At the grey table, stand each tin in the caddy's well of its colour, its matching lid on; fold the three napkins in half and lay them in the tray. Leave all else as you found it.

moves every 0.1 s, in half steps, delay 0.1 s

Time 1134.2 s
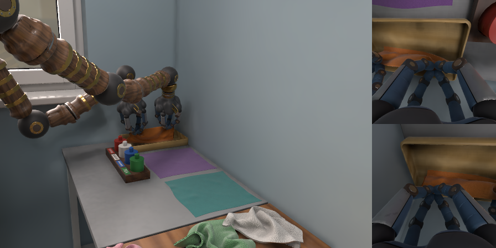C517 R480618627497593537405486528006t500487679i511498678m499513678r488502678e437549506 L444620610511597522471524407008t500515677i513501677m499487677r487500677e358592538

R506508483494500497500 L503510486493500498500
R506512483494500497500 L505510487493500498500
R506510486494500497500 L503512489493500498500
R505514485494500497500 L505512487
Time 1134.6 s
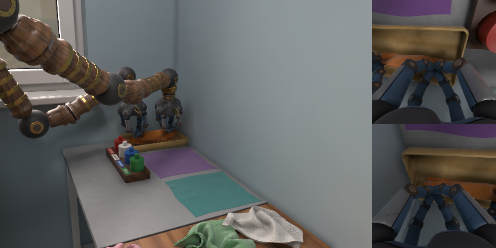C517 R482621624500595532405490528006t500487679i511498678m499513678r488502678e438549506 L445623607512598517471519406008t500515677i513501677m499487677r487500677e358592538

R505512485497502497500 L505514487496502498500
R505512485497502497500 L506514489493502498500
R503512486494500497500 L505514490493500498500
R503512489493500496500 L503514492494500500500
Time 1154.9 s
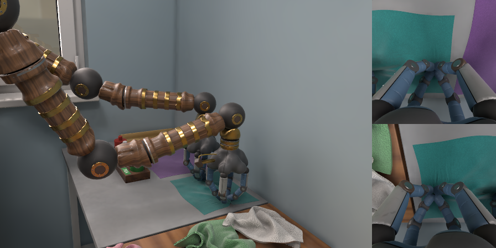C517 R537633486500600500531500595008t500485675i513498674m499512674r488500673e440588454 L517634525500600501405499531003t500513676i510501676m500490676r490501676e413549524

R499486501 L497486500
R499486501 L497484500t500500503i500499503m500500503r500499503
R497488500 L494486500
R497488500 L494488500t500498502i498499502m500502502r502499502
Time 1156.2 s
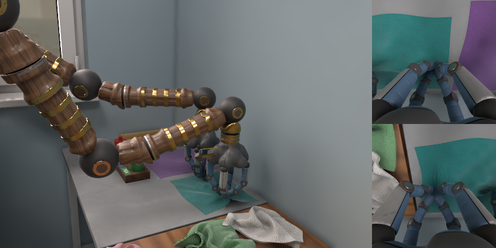C517 R537629486500600500531500595008t500485675i513498674m499512674r488500673e441588454 L517629524500600500405500531004t500512681i511500681m500488681r489500681e412552525

R497490500 L494490500500500497500t500502498i503500498m500497498r497500498
R497490500 L494490500t500500499i501500499m500500499r500500499
R496488498 L494490500501500499500t500505499i506500499m500494499r494500499
R497486500 L494488500501500499500t500501500i502500500m500499500r498500500
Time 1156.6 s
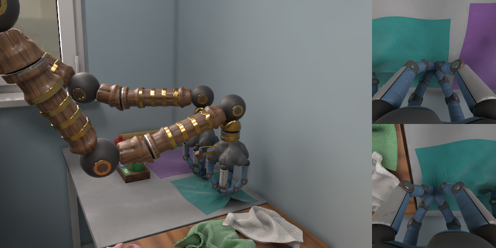C517 R537627486500600500531500595008t500485675i513498674m499512674r488500673e442587454 L517628524502600500405501531008t500514679i513500679m500486679r487500679e410553526

R497488500 L494490500501500499500t500506500i507500500m500494500r493500500
R497488500 L494492500500500497500t500502500i502500500m500498500r498500500
R497488500 L496494498500500497500t500507500i507500500m500493500r493500500
R496486501 L496494498501500499500t500502500i502500500m500497500r498500500
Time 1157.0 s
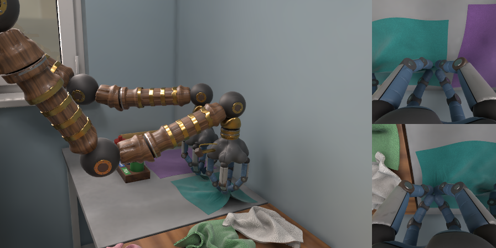C517 R536625486500600500531500595008t500485675i513498674m499512674r488500673e442587455 L516626524503600501405503531017t500519679i518500678m500482679r482500679e409556526

R497488500 L496496498501500499500t500507500i507500500m500493500r493500500
R497490500 Lt500502500i502500500m500498500r497500500
R497492500 L497498500500500497500t500507500i507500500m500493500r493500500
R497494500 Lt500508500i509500500m500491500r491500500
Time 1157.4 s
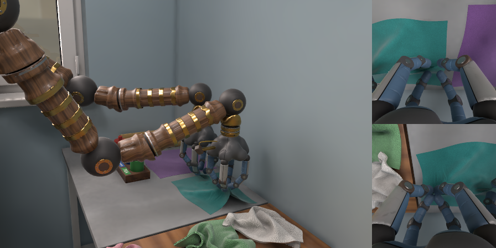C517 R536623486500600500531500595008t500485675i513498674m499512674r488500673e442587455 L516626524504600502405503531028t500524679i523500678m500477678r476500678e408557526

L494498500
R497496500 Li505500501
Lr498500501
L497498500
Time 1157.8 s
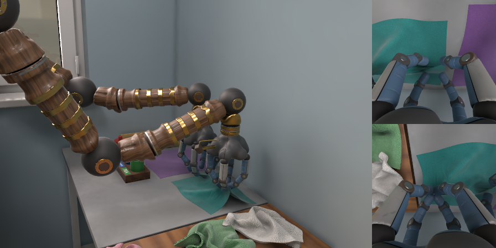C517 R536622486500600500531500595008t500485675i513498674m499512674r488500673e442587455 L516626524505600502405504531045t500532679i532500679m500468678r468500679e408557526

hold
L496500498503500497500
L490500495504500493500
L487504493505500490500
L485506490506500486500
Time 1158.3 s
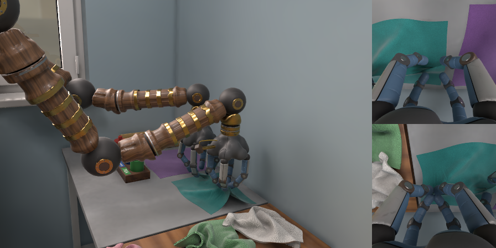C517 R536622486500600500531500595008t500485675i513498674m499512674r488500673e442587455 L515626523507600504405506531045t500532679i532500679m500468678r468500679e406560526

L483506488508500485500
L483506488508500485500
L483506488508500485500
L483506488508500485500
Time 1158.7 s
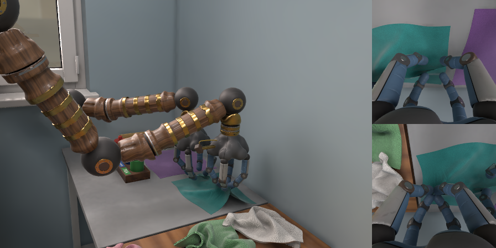C517 R536622486500600500531500595008t500485675i513498674m499512674r488500673e442587455 L513628521519598509406516532045t500532679i532500679m500468678r468500679e394572526

L486504491507500487500
L489504494506500492500
L492506494
L494510497
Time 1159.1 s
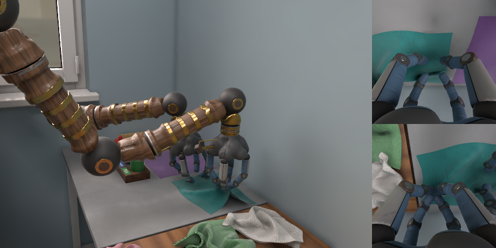C517 R536622486500600500531500595008t500485675i513498674m499512674r488500673e443587455 L510629519527595514408522533045t500532679i532500679m500468678r468500679e389577525

L496512498
L494512500
L496508501
L497504500
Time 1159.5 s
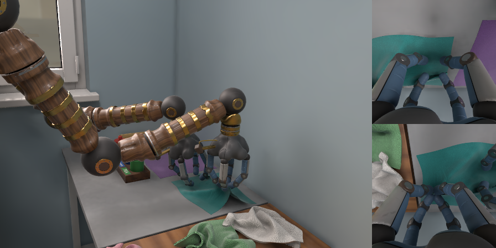C517 R536622486500600500531500595008t500485675i513498674m499512674r488500673e443587455 L510632519527595514408521533044t500532678i532500679m500468678r468500679e388578524

hold
hold
L494504500t500501501
L492504497
L487502495
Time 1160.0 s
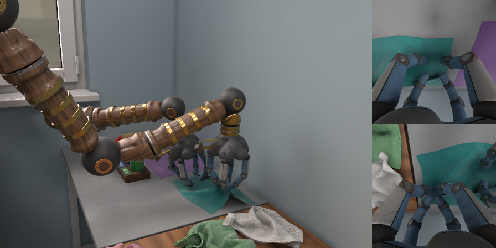C517 R536622486500600500531500595008t500485675i513498674m499512674r488500673e443587455 L510632519527595514408521533044t500531678i532499679m500468678r468500679e388578524

L486502494
L486502494i502502500
L486502494t500504502
L486502494
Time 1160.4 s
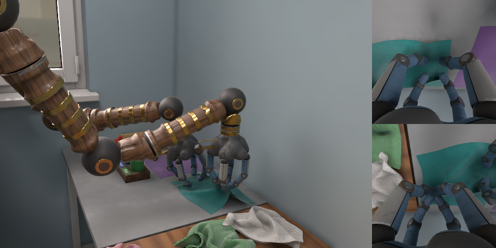C517 R536622486500600500531500595008t500485675i513498674m499512674r488500673e443587455 L508632517527595514408522533042t500530678i531500678m500468678r468500679e386579524

L485502495t500505502
Lt500505502
hold
Lt500506503i502500501
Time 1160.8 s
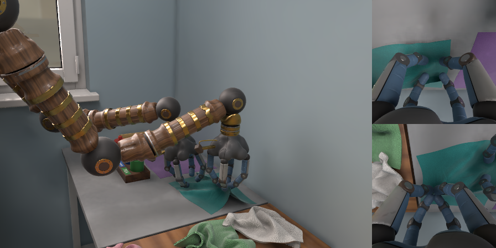C517 R536622486500600500531500595008t500485675i513498674m499512674r488500673e443587455 L506632516527595514408522533043t500530679i532500679m500468678r468500679e385580524

hold
Lt500507502
L496498501
L497490500t500507502
L500482503499500501500t500506502i500500501
L504474504t500502500i501500500m500499500r499500500
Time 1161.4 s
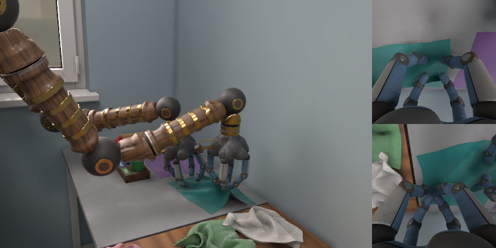C517 R536622486500600500531500595008t500485675i513498674m499512674r488500673e443587455 L506631516527595514408521533049t500536680i534500679m500468678r468500679e386580524

L510474507497500506500t500498499i500500499
L515480508495500510500i501500499m500498500r498500499
L521482511494500511500t500498499r498500500
L521486511494500511500t500500499i502500500m500498500r498500500
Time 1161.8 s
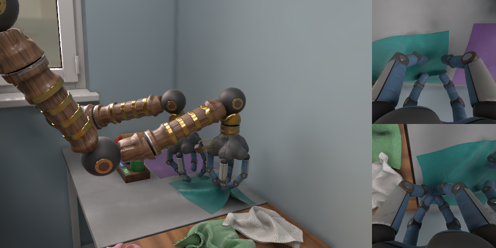C517 R536622486500600500531500595008t500485675i513498674m499512674r488500673e443587455 L509626518522597511407517532049t500535680i534500679m500466678r466500679e393573525

L522490512494500511500m500498500r498500500
L521494511494500511500t500501500i502500500r498500500
L519498512494500511500t500501500m500498500r498500500
L518502510494500511500t500502500i502500500m500498500r498500500
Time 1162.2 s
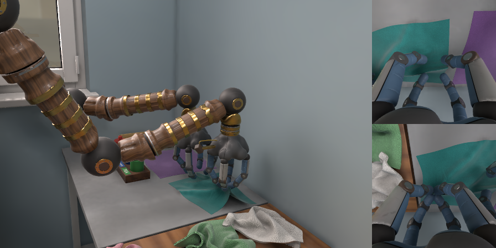C517 R536622486500600500531500595008t500485675i513498674m499512674r488500673e442587455 L514625520513599507406510531052t500536679i536500679m500464678r464500679e403563525

L515504508494500508500
L513504507494500508500
L507512504494500508500
L503518503497500506500
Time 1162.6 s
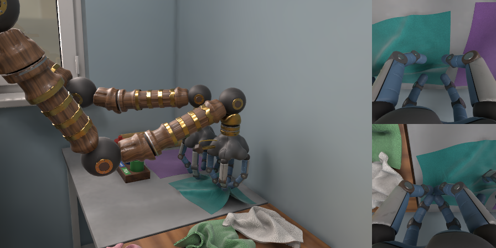C517 R536622486500600500531500595008t500485675i513498674m499512674r488500673e442587455 L518627522504600502405504531055t500538679i537500679m500463679r463500679e411553524

L499520501498500504500
L497512500
L496510501
L496512501499500501500
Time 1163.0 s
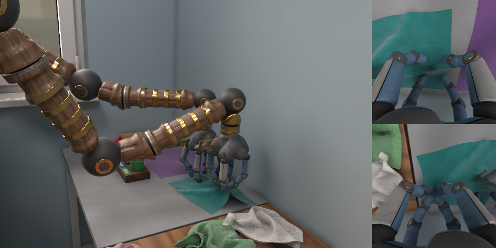C517 R536622486500600500531500595008t500485675i513498674m499512674r488500673e442587455 L519631522501600501405501531055t500538679i537500679m500463679r463500679e413550523

L496510501
L497504500
L494504500
Lt500498500i499500500m500501500r501500500
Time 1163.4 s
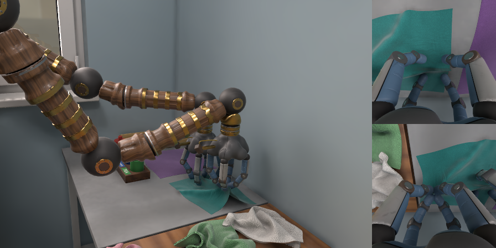C517 R536622486500600500531500595008t500485675i513498674m499512674r488500673e442587455 L519633522500600500405500531055t500538679i538500679m500463679r463500679e414548523

L496502501t500497499i496500499m500503499r504500499
L499502501t500494498i491500497m500509497r509500497
Lt500490496i486500494m500514494r514500494
L500502500t500490496i488500495m500512495r512500495
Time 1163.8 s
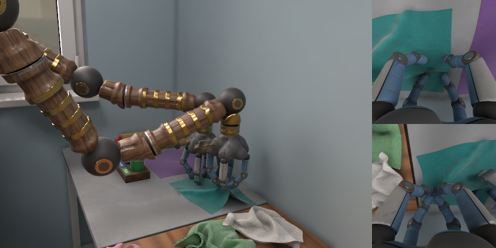C517 R536622486500600500531500595008t500485675i513498674m499512674r488500673e442587455 L519634523500600500405500531046t500534678i532500677m500468677r468500677e415547522

L501500501i492500497m500508497r508500497
Lt500496499i496500499r504500499
L499496501i497500500m500502500r503500500
Lt500499501i500500501m500500501r500500501
